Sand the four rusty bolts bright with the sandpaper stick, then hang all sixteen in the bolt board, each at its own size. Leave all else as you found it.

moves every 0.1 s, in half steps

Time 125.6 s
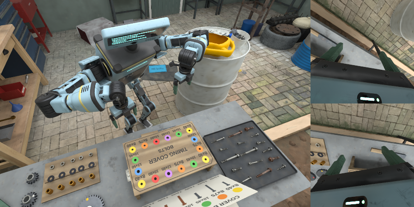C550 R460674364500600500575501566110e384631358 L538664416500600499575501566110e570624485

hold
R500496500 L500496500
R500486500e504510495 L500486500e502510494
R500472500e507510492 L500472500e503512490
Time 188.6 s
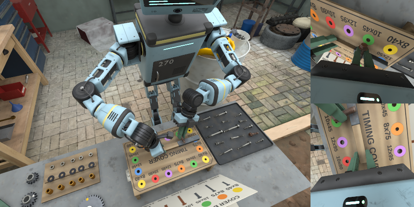C550 R508681327536592513534500406021e426623364 L533676342481588457588534532011e606636407

L594506534e584512539
L585506531e572510540
L517504505e512504508
L448504479
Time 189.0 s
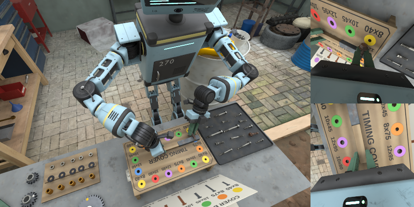C550 R508681327535593513534500406021e426623364 L545676346481588457588535532011e618637413

L409506467
L419506470
L485506496
L555506520
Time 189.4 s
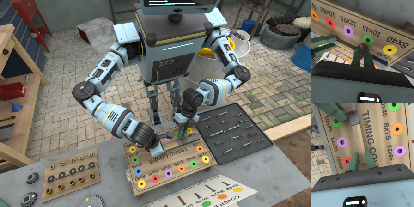C550 R508681327536592513534500406021e426623364 L533676342481588457588534532011e606636407

L593506531
L585506531
L519504506
L448504479
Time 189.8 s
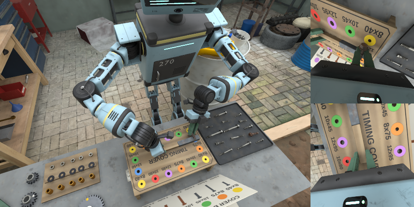C550 R508681327535593513534500406021e426623364 L545676346481588457588535532011e618637413

L412504466
L419506470
L485506496
L554506522e552514523
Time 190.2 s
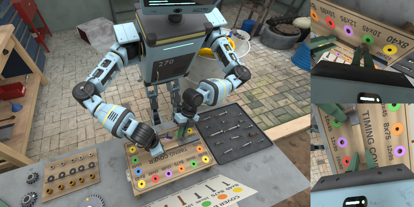C550 R508681327536593513534500406021e426623364 L531676341481588457588534532011e606636407

L592506533
L585506531
L519504506
L450504479
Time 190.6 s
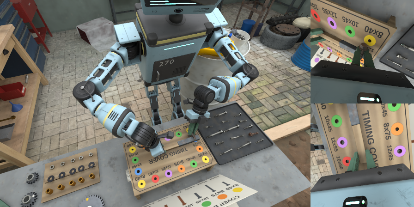C550 R508681327535593513534500406021e426623364 L545676346481588457588535532011e618637413

L412504466
L417504470
L483506495
L555506520
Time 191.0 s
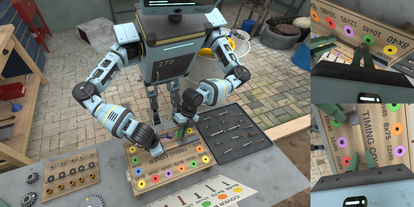C550 R508681327536592513534500406021e426623364 L533676342481588457588534532011e606636407

L595506532
L585506531
L519504507
L447504481e447504476
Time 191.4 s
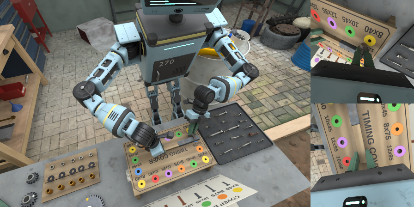C550 R508681327535593513534500406021e426623364 L543676345481588457588535532011e618636412

L412504466
L420504468
L485506494
L547506518
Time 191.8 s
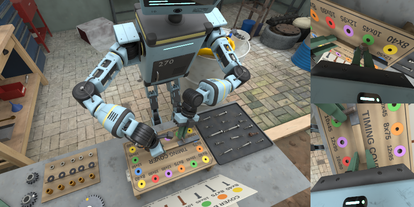C550 R508681327536592513534500406021e426623364 L533676342481588457588534532011e606636407

L555506518
R500500500500498500500 L525506507
L504504501
hold
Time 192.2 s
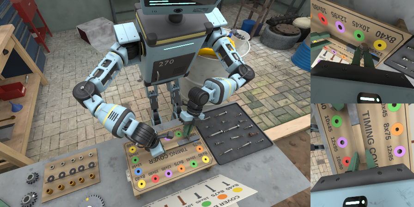C550 R508681327535593513534500406021e426623364 L538676343481588457588535532011e612637409

L510504503
L544506515
L566506523
L519506506
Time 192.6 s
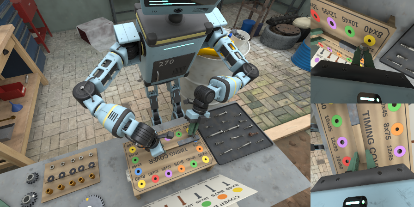C550 R508681327535593513534500406021e426623364 L546676346481588456588535532011e619637413

L450506479
L410506466
L417506470
L485506496
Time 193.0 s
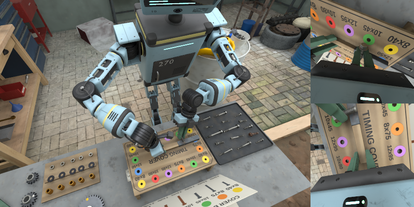C550 R508681327535593513535500406021e426623364 L530676340481588457588534532011e605635407

L549506518e546514522
L555506518
L524506509
hold
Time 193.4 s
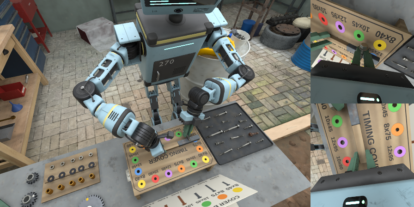C550 R508681327535593513535500406021e426623364 L538676343481588457588535532011e612637410

hold
L510492503
L518476509
L541458524502492501500
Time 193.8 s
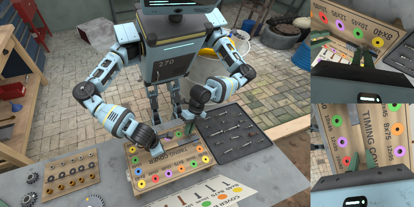C550 R508681327536592513535500406021e426623364 L540673345481589457588534533011e614636410

L562454543506484500500
L581458553508474500500
L587466559510466501500
L592476562512464501500
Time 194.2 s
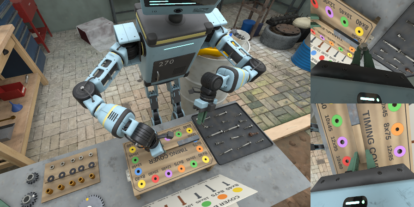C550 R508681327535593513535500406021e426623364 L558664357489591460579532552011e627632416

L594482565512462501500
L596488565512462501500
L593494567512462501500
L593500567512462501500
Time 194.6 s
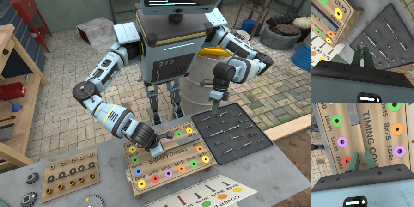C550 R508681327535593513535500406021e426623364 L578662371498594466561528574011e640631428

L595506567515462500500
L595514567515462500500
L591520566512464501500
L589528565512464501500
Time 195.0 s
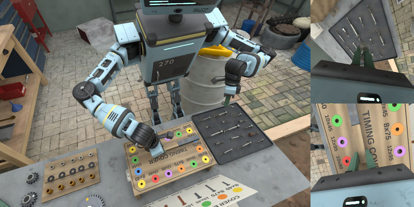C550 R508681327536593513535500406021e426623364 L595665383505596474540522589011e652630444

L588536563512464501500
L583546559512462501500
L577556558511462499500
L570568554513464500500
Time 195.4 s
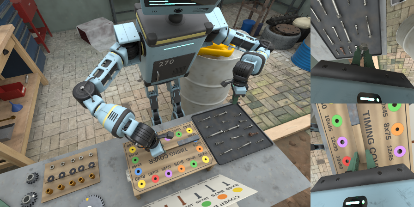C550 R508681327535593513535500406021e426623364 L615677398510598486510513599011e659631462

L561580547512464501500
L549590539510464501500
L537596531510464501500
L522592523510464501500
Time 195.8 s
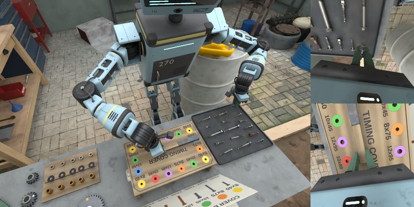C550 R508681327535593513535500406021e426623364 L625696406511599497483505598011e660634473

L513580514510468501500
L504558507508476500500
L501534502504484499500
L499516502
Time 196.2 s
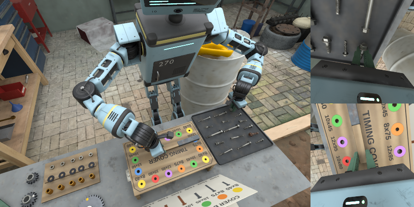C550 R508681327535593513535500406021e426623364 L626708407511599504467500594011e658640472

hold
hold
hold
L500500500502500501512
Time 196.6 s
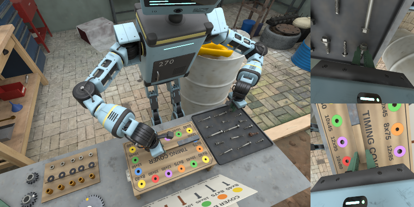C550 R508681327535593513535500406021e426623364 L626708407511599504467500594012e658640472

hold
hold
hold
L501498498
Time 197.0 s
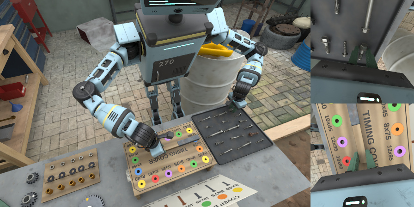C550 R508681327536593513535500406021e426623364 L626708407511599504467499594023e658640471

L501484498
L504468493
L509448476
L515434454499500502500
